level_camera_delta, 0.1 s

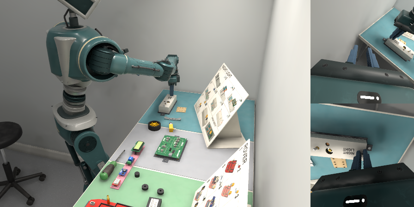R 91 677 1492, 0 100 0, -2 0 100, 8. L -119 593 1630, 80 57 19, 24 -1 -97, 27. Base. Camera 732, 0 45 89, 100 1 0

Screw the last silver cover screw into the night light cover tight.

R500500500500556501492 L500500500
